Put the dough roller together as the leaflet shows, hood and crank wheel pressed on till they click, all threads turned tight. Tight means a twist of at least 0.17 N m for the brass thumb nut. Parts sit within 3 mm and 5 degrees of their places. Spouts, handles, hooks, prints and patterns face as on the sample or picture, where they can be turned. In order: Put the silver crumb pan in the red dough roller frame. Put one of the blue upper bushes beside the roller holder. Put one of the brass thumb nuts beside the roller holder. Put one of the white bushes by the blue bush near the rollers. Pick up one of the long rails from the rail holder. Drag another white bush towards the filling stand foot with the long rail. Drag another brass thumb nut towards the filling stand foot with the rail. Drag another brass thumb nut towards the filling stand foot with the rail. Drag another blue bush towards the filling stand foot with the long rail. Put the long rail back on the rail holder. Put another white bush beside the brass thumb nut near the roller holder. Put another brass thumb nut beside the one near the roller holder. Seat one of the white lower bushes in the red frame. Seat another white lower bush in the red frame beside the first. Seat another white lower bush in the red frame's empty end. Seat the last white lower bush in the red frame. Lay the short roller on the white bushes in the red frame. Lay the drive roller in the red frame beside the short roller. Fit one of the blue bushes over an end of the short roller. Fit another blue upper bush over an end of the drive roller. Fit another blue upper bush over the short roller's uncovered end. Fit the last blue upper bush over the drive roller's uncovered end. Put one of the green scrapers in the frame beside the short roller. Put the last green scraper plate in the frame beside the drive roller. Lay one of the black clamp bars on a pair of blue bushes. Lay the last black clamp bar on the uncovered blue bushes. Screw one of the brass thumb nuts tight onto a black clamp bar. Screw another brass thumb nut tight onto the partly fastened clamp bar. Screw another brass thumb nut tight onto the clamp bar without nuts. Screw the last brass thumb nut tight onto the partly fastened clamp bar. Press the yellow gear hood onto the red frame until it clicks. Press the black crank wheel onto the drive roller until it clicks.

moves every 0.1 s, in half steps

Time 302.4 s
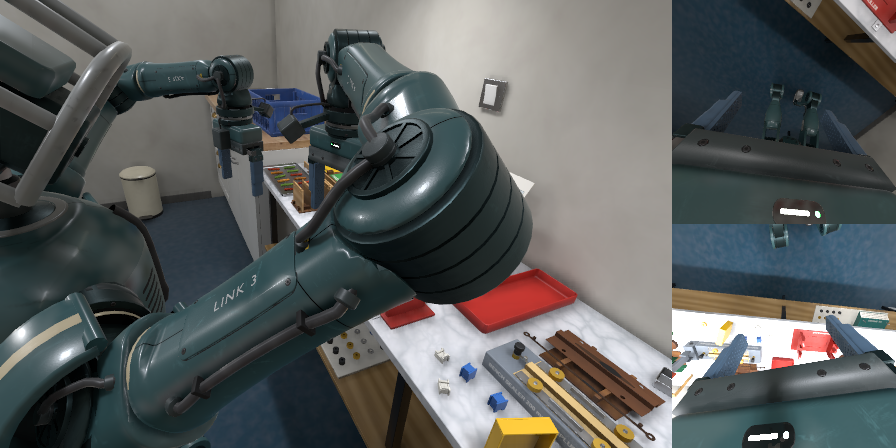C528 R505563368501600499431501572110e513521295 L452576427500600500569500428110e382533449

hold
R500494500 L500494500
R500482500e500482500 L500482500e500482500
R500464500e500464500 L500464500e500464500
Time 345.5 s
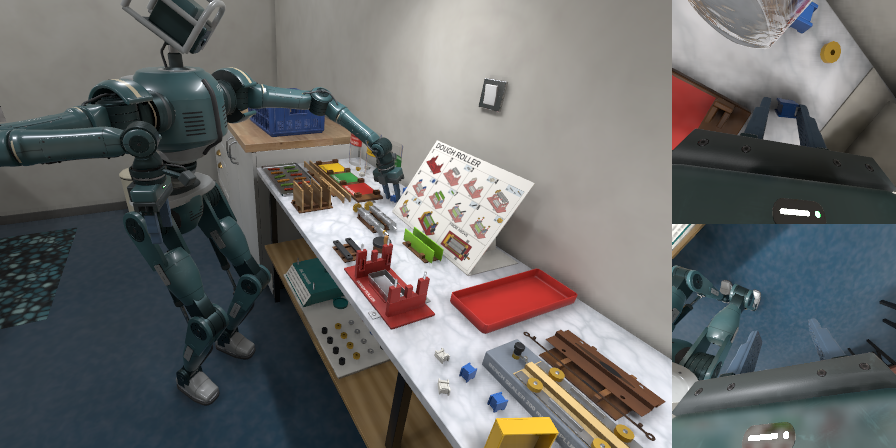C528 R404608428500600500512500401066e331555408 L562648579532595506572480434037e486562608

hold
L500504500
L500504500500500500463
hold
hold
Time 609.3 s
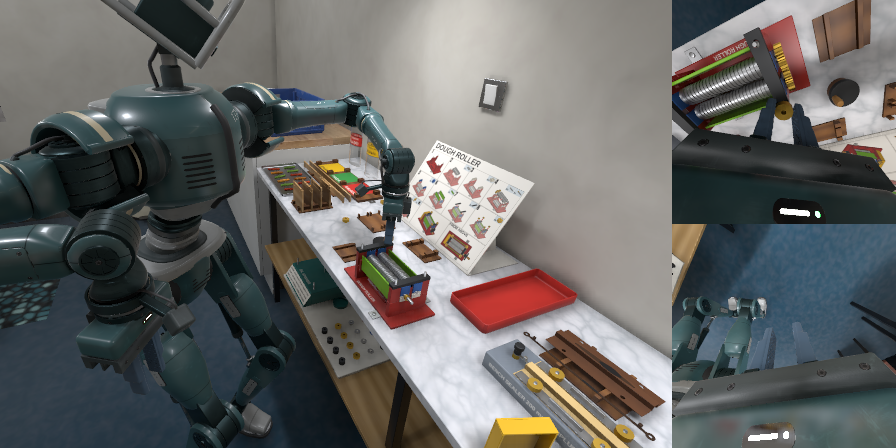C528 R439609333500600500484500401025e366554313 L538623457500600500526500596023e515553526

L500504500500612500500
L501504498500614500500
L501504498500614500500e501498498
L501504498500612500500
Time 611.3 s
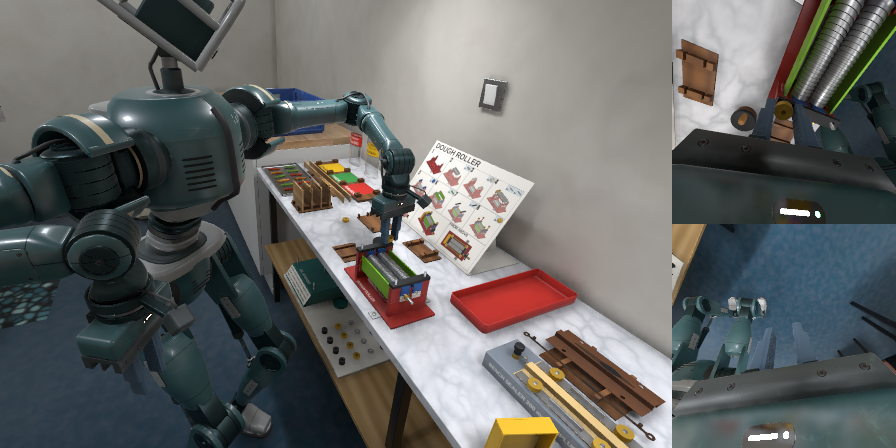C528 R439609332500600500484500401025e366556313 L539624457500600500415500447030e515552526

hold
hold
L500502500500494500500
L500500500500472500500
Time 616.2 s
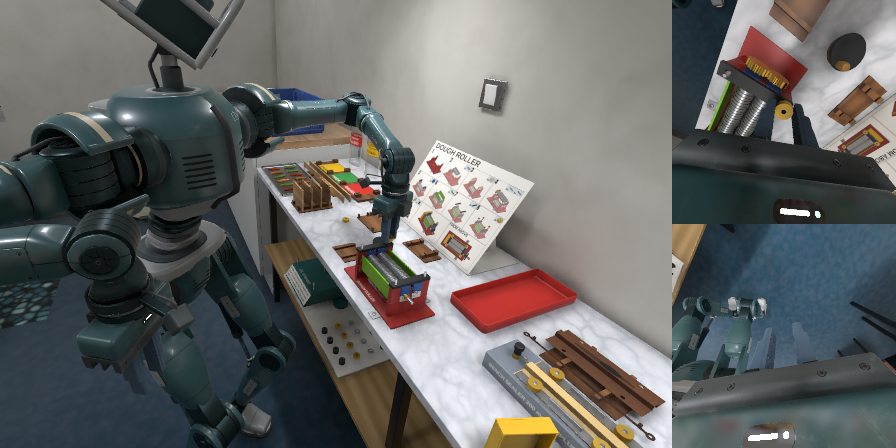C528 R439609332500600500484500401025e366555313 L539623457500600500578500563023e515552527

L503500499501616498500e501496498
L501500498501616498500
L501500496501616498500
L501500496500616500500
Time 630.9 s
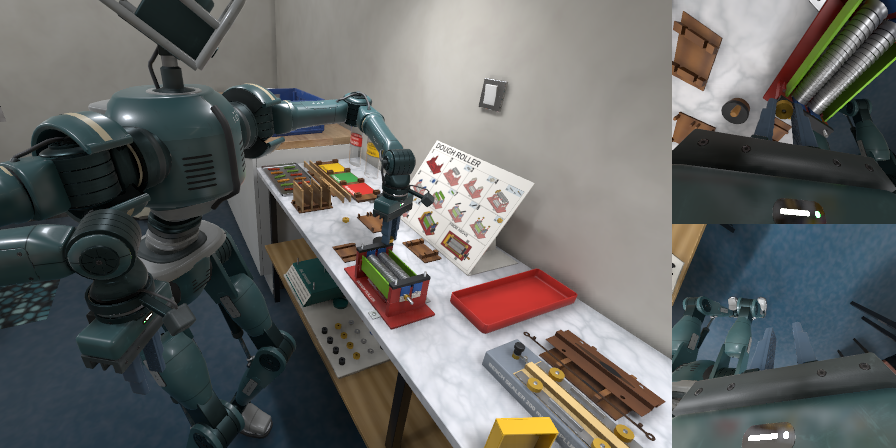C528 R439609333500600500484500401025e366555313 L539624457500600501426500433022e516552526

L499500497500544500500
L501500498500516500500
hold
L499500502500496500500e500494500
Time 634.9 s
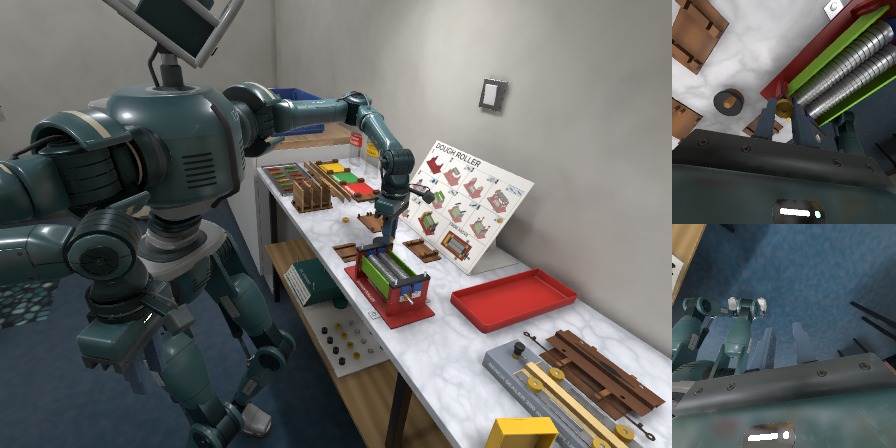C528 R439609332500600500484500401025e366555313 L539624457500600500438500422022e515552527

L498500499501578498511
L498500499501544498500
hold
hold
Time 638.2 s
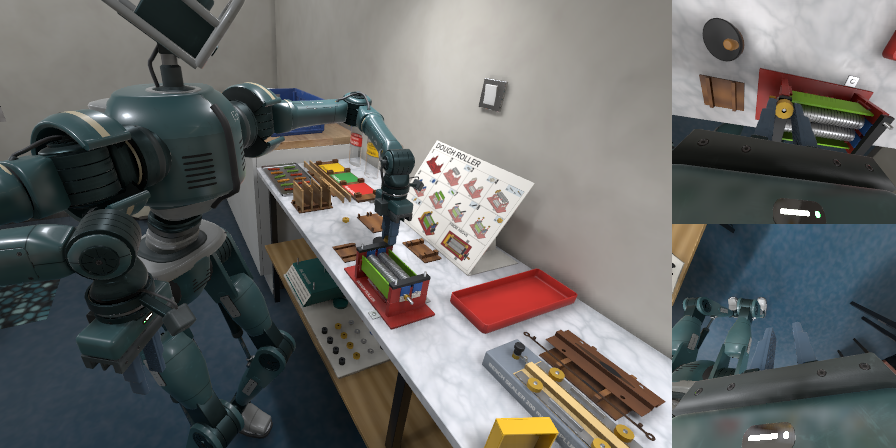C528 R439609332500600500484500401025e366555313 L539624457500600500531500405022e515552526

L498502499500574500500
L500502500500546500500
hold
hold
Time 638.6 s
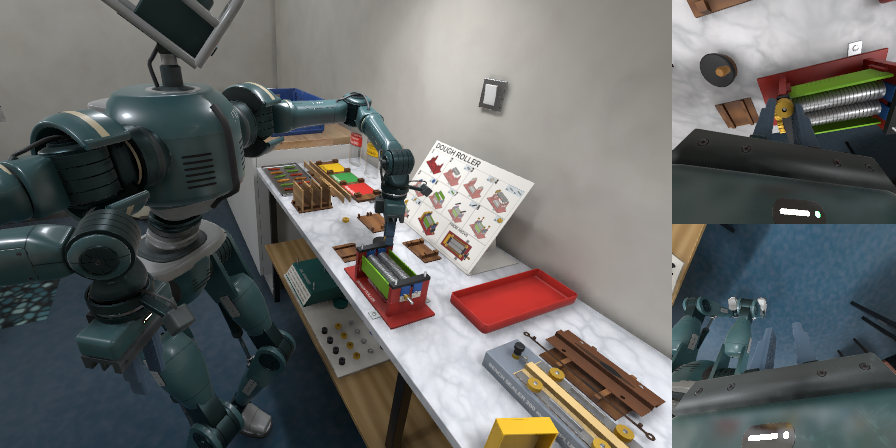C528 R439609332500600500484500401025e366555313 L538624457500600500497500400023e515552526

hold
L500500500500526500500
L500500500501550498500
Re500502500 L500500500501560498500e500494500
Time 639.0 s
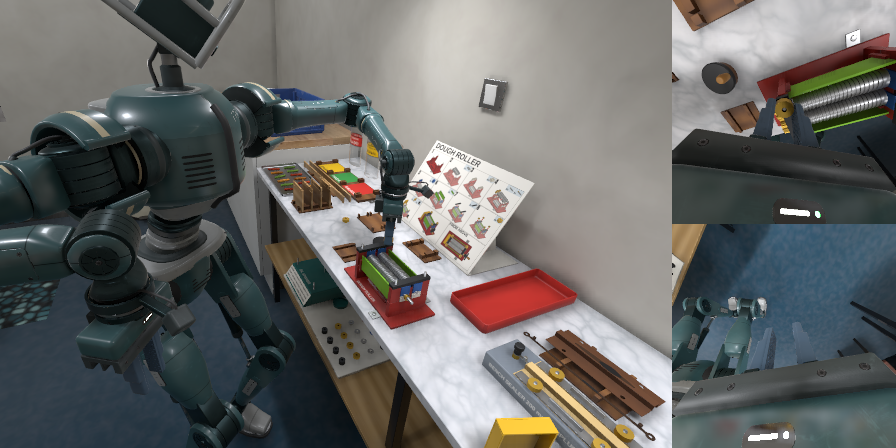C528 R439609332500600500484500401025e366555313 L538624457500600500480500402024e515553526

L500500500500558500500
L500500500500538500500
hold
hold
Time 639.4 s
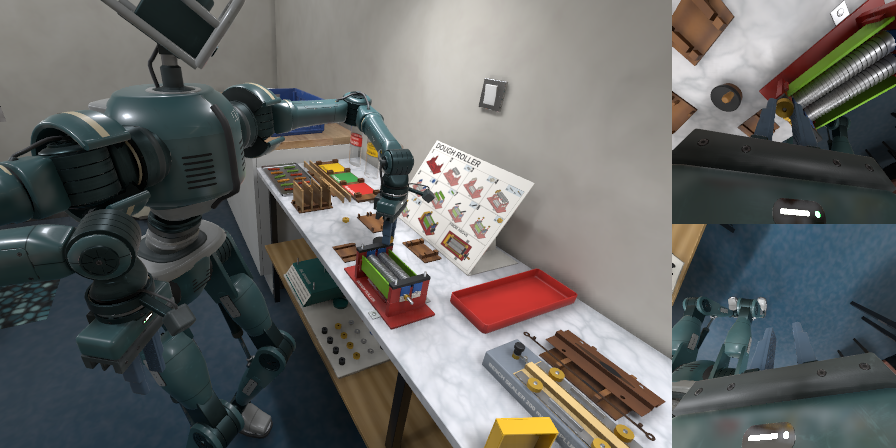C528 R439609332500600500484500401025e366555313 L538624457500600500454501411022e515552527

L500500500500518500500
L500500500500536500500
L500500500500554500500
L500500500500566500500
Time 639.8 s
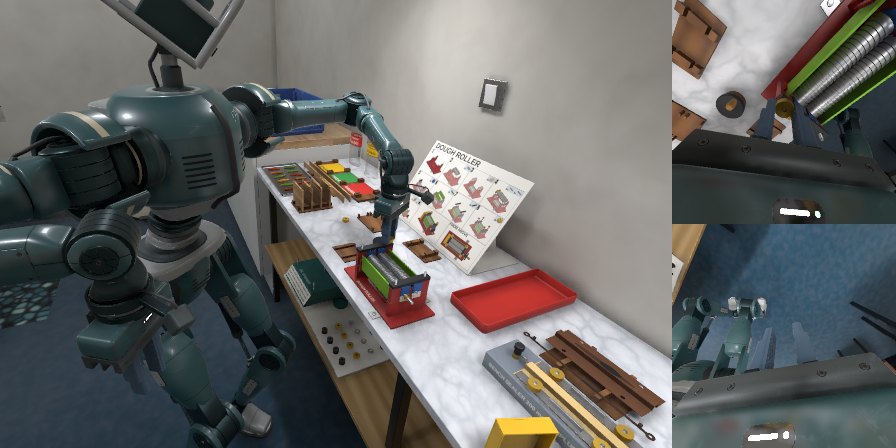C528 R439609332500600500484500401025e366555313 L538624457500600500437500422023e515552527

L500500500500564500500
L500500500500550500510
L500500500500528500509
hold
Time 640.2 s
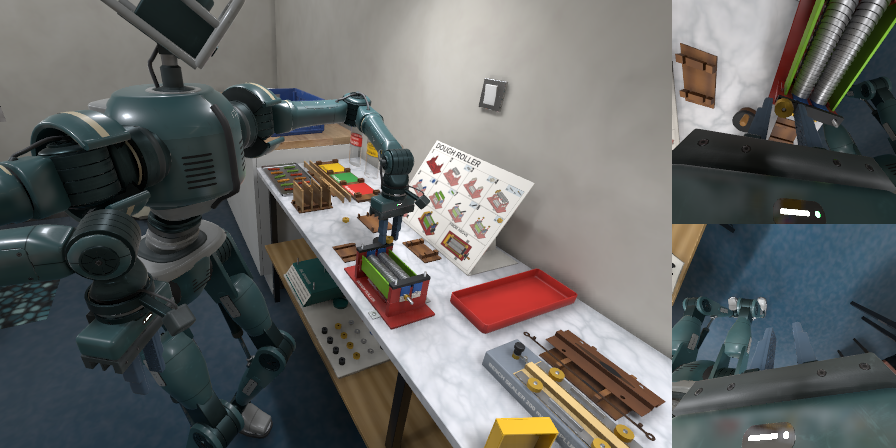C528 R439609332500600500484500401025e366555313 L539624457500600500414500448033e515552527

L500500500500502500500
L500502500500496500500
L500500500500472500500e501494496
L500500500500444500500
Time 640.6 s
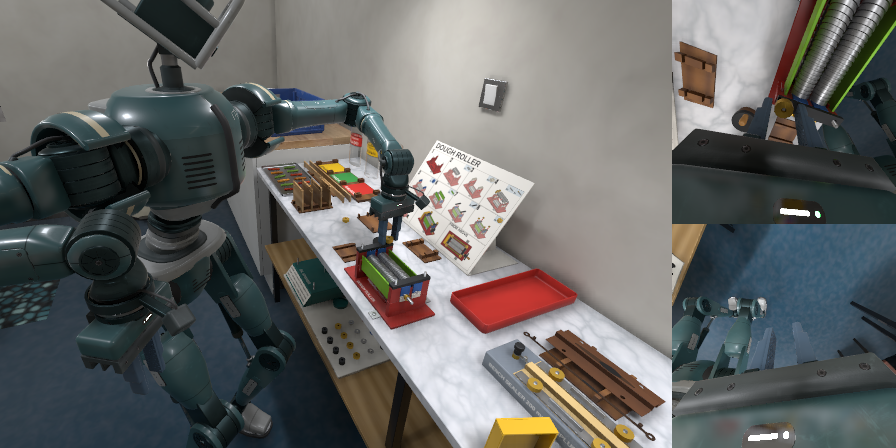C528 R439609332500600500484500401025e366555313 L538624457500600500418500443033e515552527

L500500500500416500500
L501500498499396502500
L503500499499388502500e500498500
L502500501500386500500
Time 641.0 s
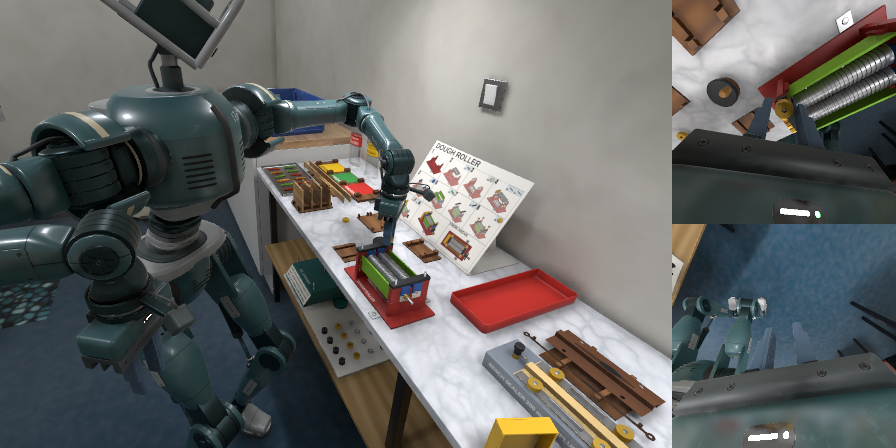C528 R439609332500600500484500401025e366556313 L539624457500600500473500404033e515552526

L500500500500384500500
L501500498500388500500
L500500500500404500500e501496498
L500500500500426500467
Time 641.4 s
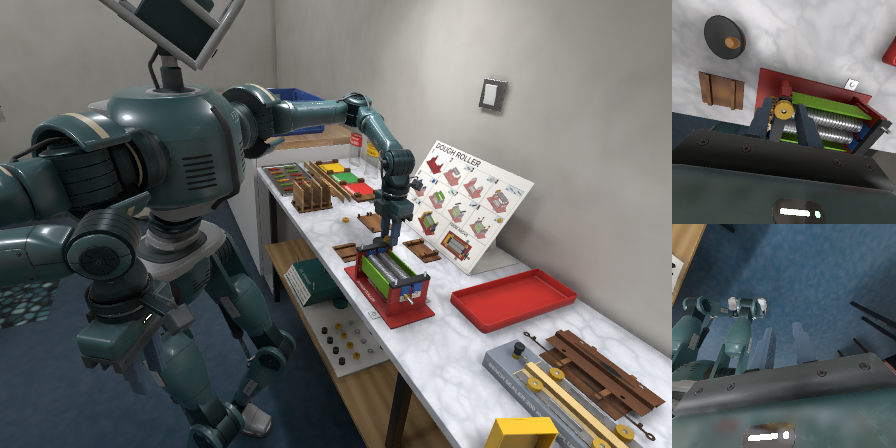C528 R439609332500600500484500401025e366556313 L539624457500600501549500413033e515552526

L500500500500456500500
hold
L500500500
hold
hold
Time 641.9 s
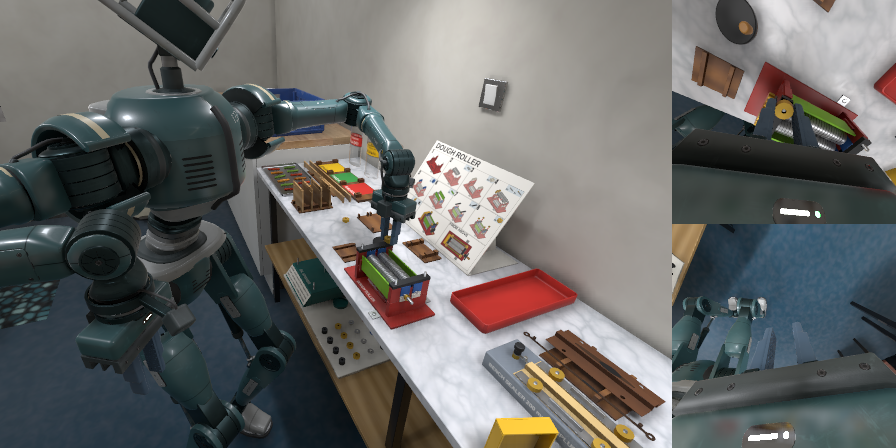C528 R439609332500600500484500401025e367556313 L539624457500600501565500424023e515552526

L500500500500524500500
L500500500500552500500
L500500500500580500500
L500500500500594500500
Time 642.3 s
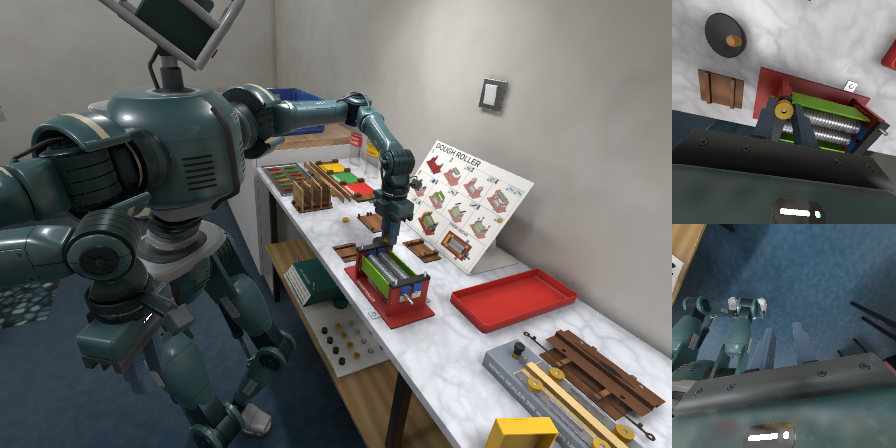C528 R439609332500600500484500401025e367556313 L539624457500600500537500407023e515552526

L500500500500586500500
L498500499500570500500e501496498
L498500499500542500500
L500500500500518500500
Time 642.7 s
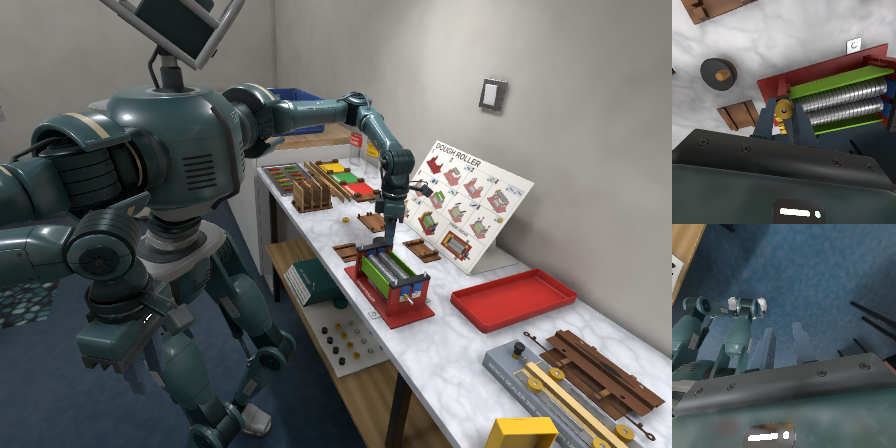C528 R439609332500600500484500401025e367556313 L539624457500600500491500400024e515552526

hold
hold
L500500500500530500500
L500500500500560500500
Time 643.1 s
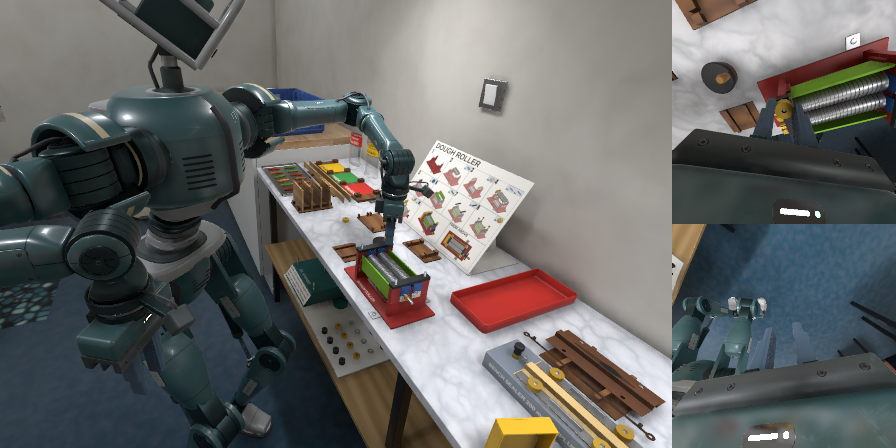C528 R439609332500600500484500401025e366556313 L539624457500600500482500402024e515552526

L500500500500588500500
L499500502500602500500e501498498
L499500502500596500500
L499500502501580498510
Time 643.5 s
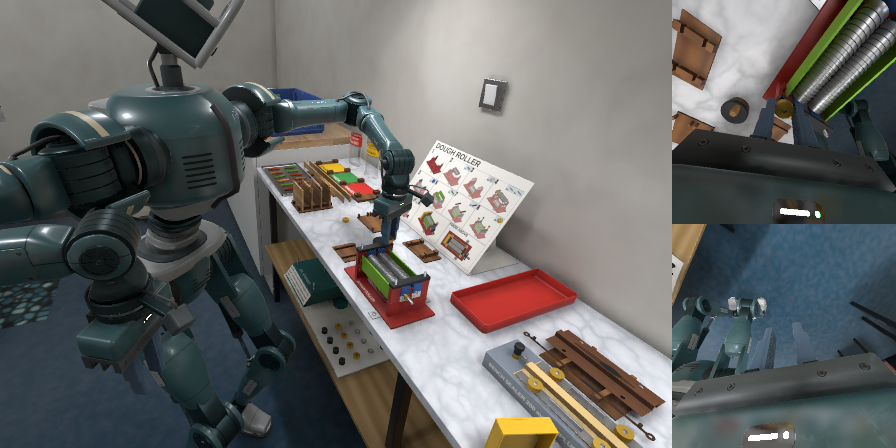C528 R439609332500600500484500401025e366555313 L539624457500600500426500433024e515552526

L500500500500548500500
hold
hold
L500500500500496500500
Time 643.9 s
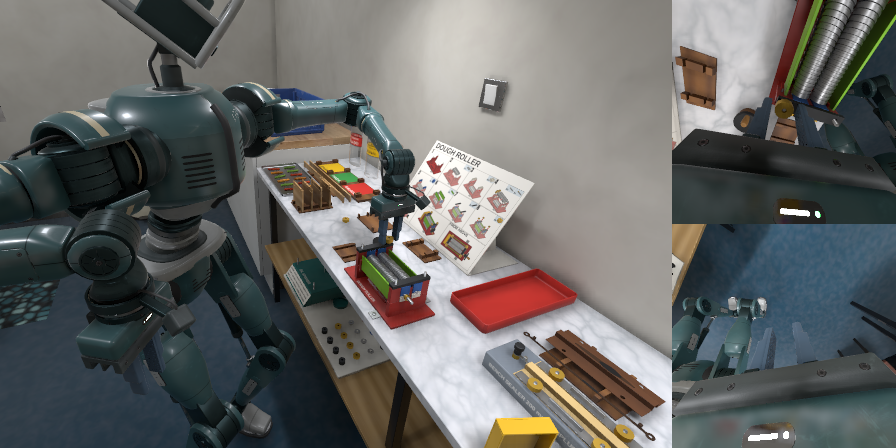C528 R439609332500600500484500401025e366555313 L539624457500600500414500449033e515552526

L500500500500472500500
L500500500500444500500
Re500502500 L500500500500414500500e501496498
L500500500500396500500
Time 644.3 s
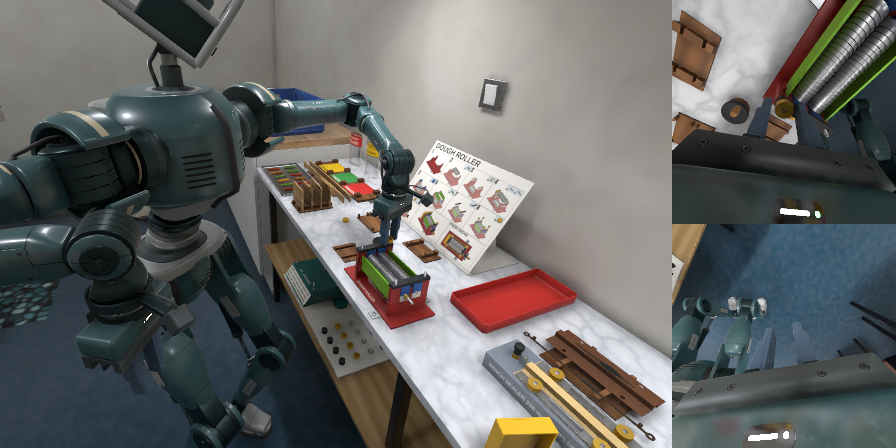C528 R439609332500600500484500401025e366555313 L539624457500600500438500422033e515552526

L500500500500388500500
L502500501500386500500
L502500501500384500500e501498498
L500500500500388500500
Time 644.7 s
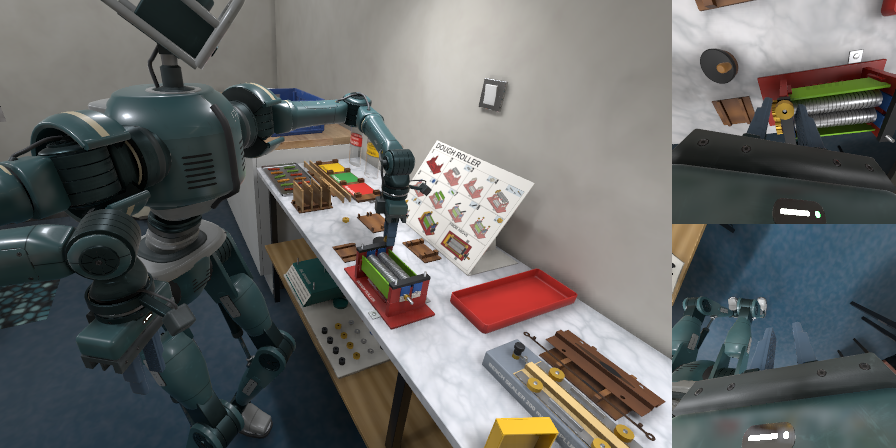C528 R439609332500600500484500401025e366555313 L539624457500600500516500401033e515552526

L501500498500406500500
L500502500500426500467
L500500500500456500500
hold
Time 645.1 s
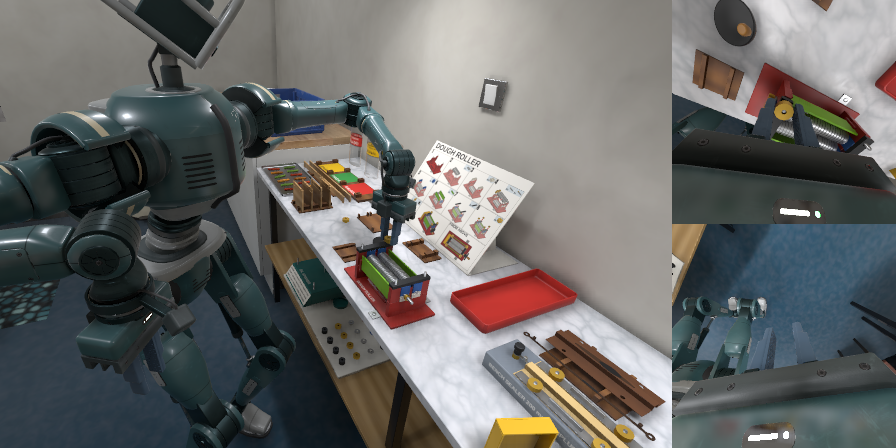C528 R439609332500600500484500401025e366555313 L539624457500600501564500423024e515553526

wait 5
L499498502
hold
hold
L499498502500528500500
Re500502500 L499498502500560500500e499494502
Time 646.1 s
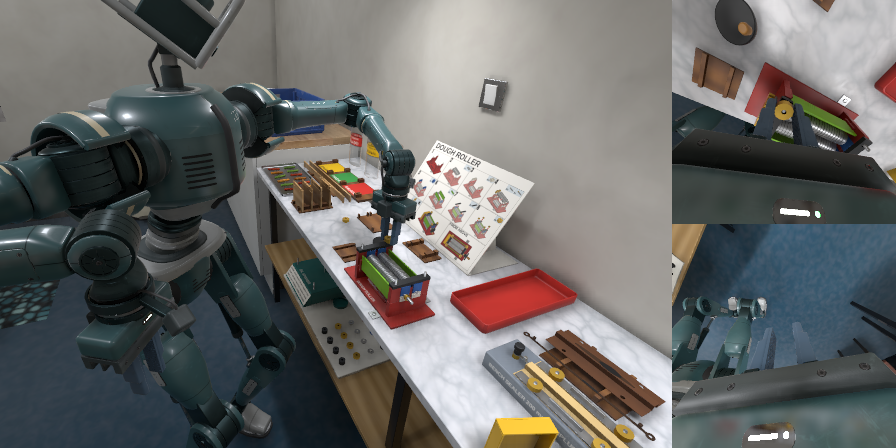C528 R439609332500600500484500401025e366555313 L539624457500600501560500420024e515553526

L498498499500590500500
L496498499500604500500
L497498501500596500500
L499498502500578500500
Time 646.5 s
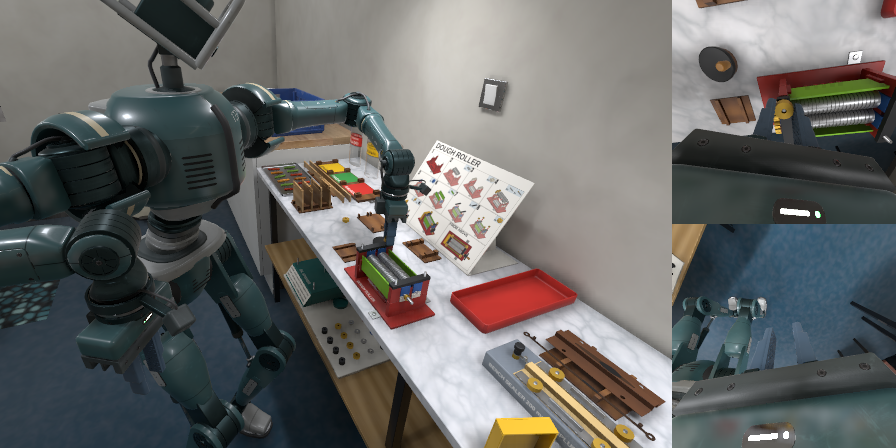C528 R439609332500600500484500401025e366556313 L539624457500600500499500400024e515552527

L499498502500546500500
L499500502500518500500
hold
hold
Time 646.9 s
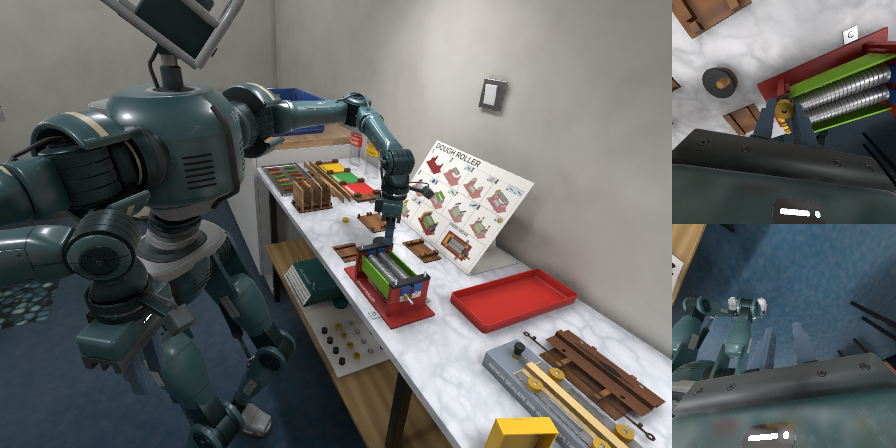C528 R439609332500600500484500401025e366556313 L539624457500600500479500402023e515553527

L499500502502526501500e501492498
L499500502502554501500
L499500502500578500500
L501500503500590500500
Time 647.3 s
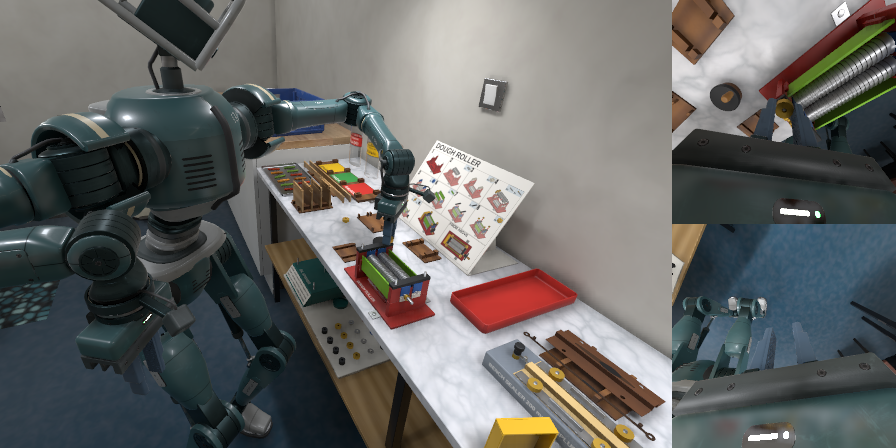C528 R439609332500600500484500401025e366556313 L539624457500600500449500414022e515552527

L501500503501586498500
L502500501501572498510
L500500500500544500500
L500500500
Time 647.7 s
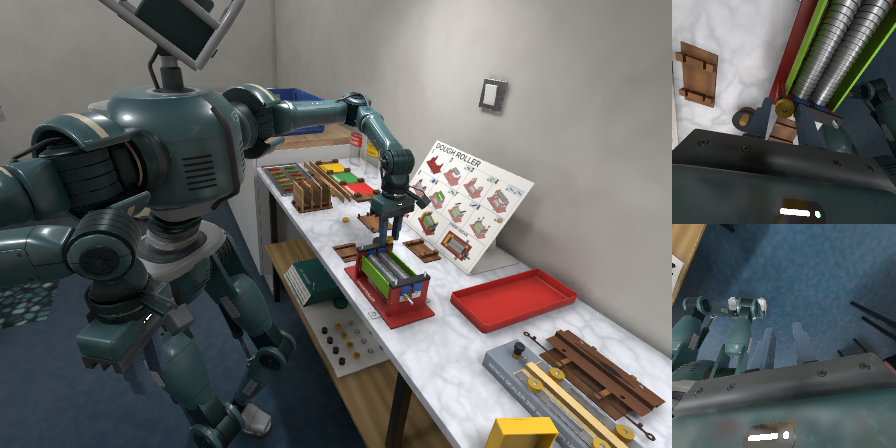C528 R439609332500600500484500401025e367556313 L539624458500600500415500448033e515553527

hold
L500500500500496500500
L500500500500472500500e501492498
L500500500500442500500
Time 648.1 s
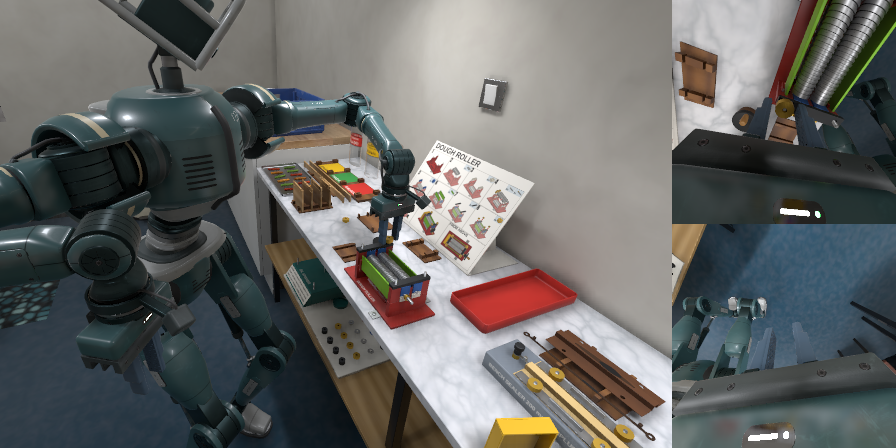C528 R439609332500600500484500401025e367556313 L539624458500600500418500443033e515552527

L500498500500412500500
L500500500500392500500
L500500500500384500500
L500500500500382500500e501498498
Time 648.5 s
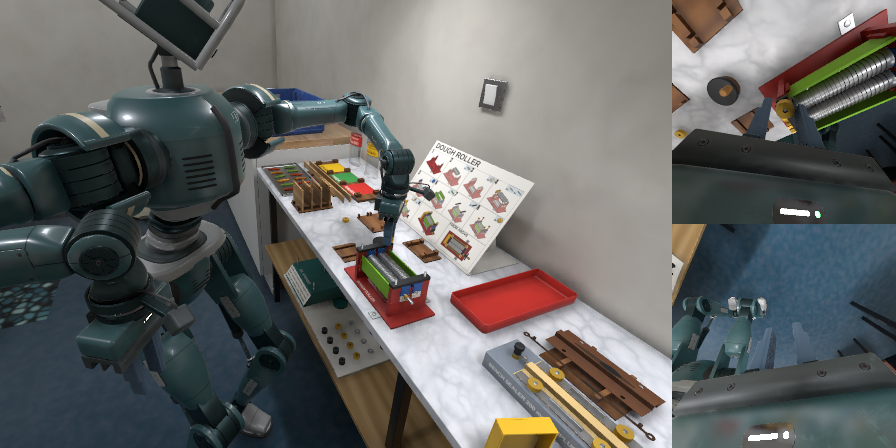C528 R439609332500600500484500401025e367556313 L539624458500600500476500403033e515552527

L500500500500382500500
L501500498500382500500
L500500500500382500500
L502500501498384499500e501498498
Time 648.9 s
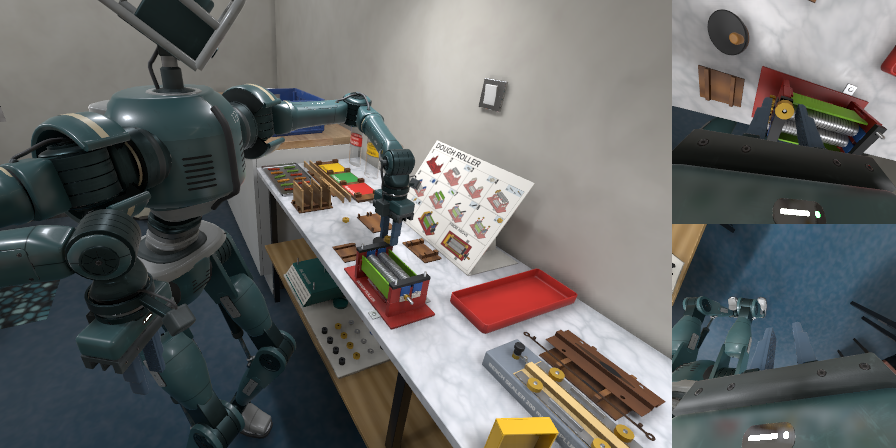C528 R439609332500600500484500401025e367556313 L539624457500600501558501419033e515553526

L500500500498400499500
L500500500500422500467
L500500500500456500500
hold
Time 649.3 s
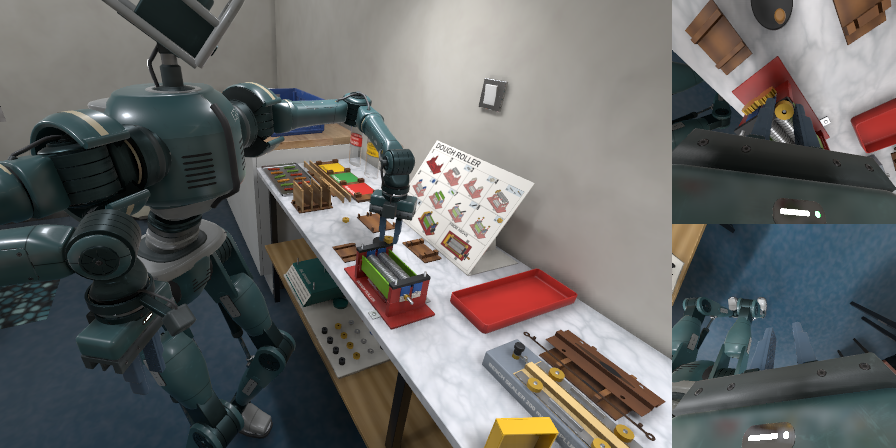C528 R439609332500600500484500401025e366555313 L539624457500600501593500462024e515552526

hold
L500500500
hold
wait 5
L500502500500526500500
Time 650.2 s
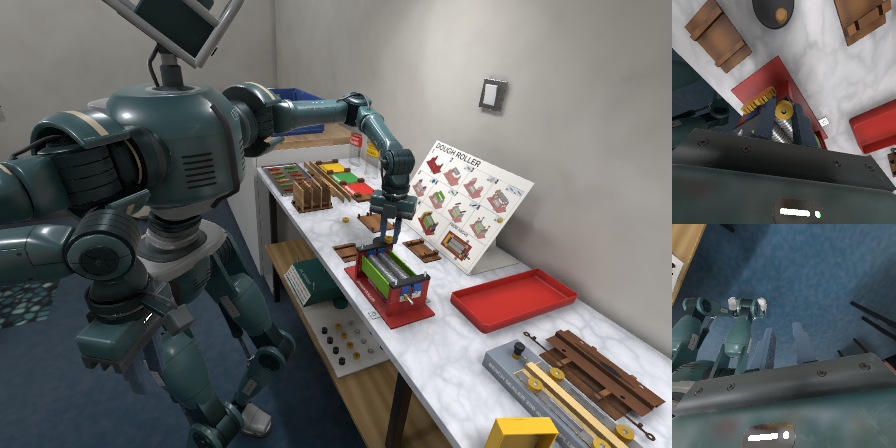C528 R439609332500600500484500401025e366555313 L539624457500600500592500461023e515552527

L500502500500556500500
L500502500500582500500
Re500502500 L500502500500604500500e501494498
L500500500500614500500
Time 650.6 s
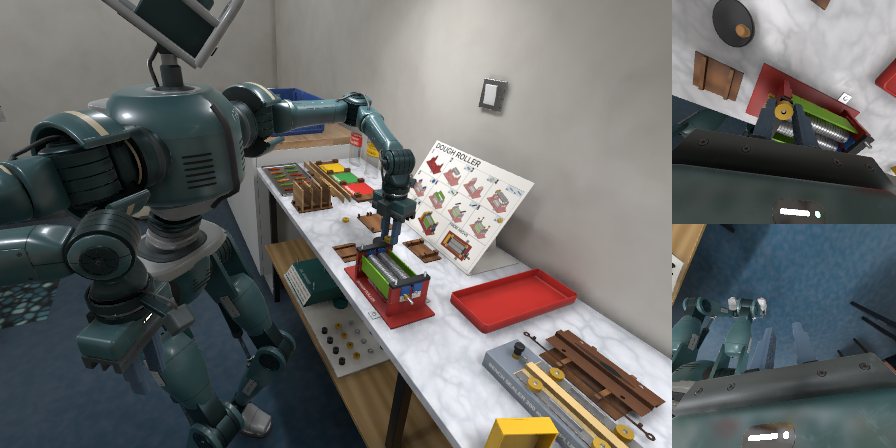C528 R439609332500600500484500401025e366555313 L539624457500600500552500415024e515552527

L498500499500612500500
L498500499500596500500
L500500500501574498500
L500500500501544498500
